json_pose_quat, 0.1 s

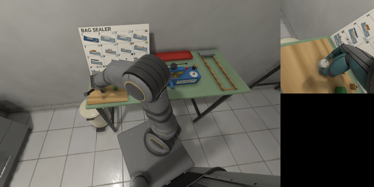R 469 183 803, 0 0 -100, 100 3 0, 12, tips 13 22 104, 13 57 105, 5 36 57. Base. Head -25 57. Camera 3 130 1373, 49 -23 -84, -42 -91 0
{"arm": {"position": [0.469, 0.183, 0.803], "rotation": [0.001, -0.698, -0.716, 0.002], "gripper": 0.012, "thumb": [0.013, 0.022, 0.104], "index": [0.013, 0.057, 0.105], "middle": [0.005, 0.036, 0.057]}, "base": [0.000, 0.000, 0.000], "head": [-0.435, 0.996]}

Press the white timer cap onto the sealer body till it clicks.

{"arm": {"position": [0.469, 0.180, 0.818], "rotation": [0.001, -0.701, -0.713, 0.002], "gripper": 0.000, "thumb": [0.014, 0.033, 0.101], "index": [0.014, 0.045, 0.102], "middle": [0.005, 0.036, 0.056]}}
